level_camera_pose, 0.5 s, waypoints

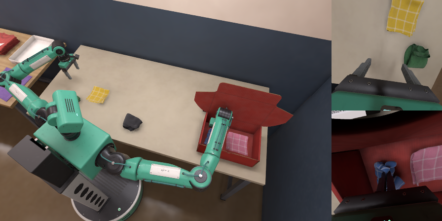R 321 1147 579, -1 100 1, 96 1 -29, 4. L -632 1059 992, 8 100 -3, -29 -1 -96, 90. Base. Camera 2019, 1 84 54, 100 -1 0
R580787395499600501596501471004 L342765498508600497471499404090 B500500500

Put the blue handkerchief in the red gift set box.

R587788393499600499596500471000 L342765498509599496471498404090
